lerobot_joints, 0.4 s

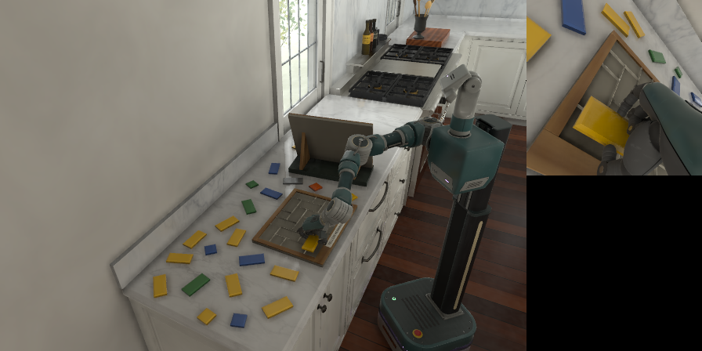R joints 92 -4 -106 54 -113 94 -78, 651 46 40, -11 -9 -99, 70 -72 -1, 26, tips 16 19 107, 16 75 108, 6 45 63, -10 42 56, -22 41 51. Torso joints 715. Base. Camera 1061 1111 1110, -18 -81 -55, -96 26 -6
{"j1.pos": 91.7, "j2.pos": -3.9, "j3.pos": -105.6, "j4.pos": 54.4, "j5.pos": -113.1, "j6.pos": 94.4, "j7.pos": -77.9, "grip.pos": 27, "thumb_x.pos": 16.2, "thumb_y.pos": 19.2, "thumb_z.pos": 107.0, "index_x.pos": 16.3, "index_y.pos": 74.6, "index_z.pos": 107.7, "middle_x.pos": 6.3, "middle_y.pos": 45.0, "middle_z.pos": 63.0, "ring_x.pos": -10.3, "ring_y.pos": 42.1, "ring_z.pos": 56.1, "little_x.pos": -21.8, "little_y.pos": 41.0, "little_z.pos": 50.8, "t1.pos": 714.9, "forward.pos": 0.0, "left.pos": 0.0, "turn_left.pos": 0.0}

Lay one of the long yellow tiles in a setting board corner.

{"j1.pos": 91.1, "j2.pos": -4.1, "j3.pos": -104.1, "j4.pos": 55.9, "j5.pos": -115.2, "j6.pos": 95.6, "j7.pos": -76.9, "grip.pos": 11, "thumb_x.pos": 17.0, "thumb_y.pos": 33.7, "thumb_z.pos": 102.8, "index_x.pos": 18.7, "index_y.pos": 60.4, "index_z.pos": 102.4, "middle_x.pos": 6.3, "middle_y.pos": 45.1, "middle_z.pos": 63.0, "ring_x.pos": -10.5, "ring_y.pos": 42.4, "ring_z.pos": 56.1, "little_x.pos": -21.0, "little_y.pos": 40.2, "little_z.pos": 51.4, "t1.pos": 711.1, "forward.pos": 0.0, "left.pos": 0.0, "turn_left.pos": 0.0}
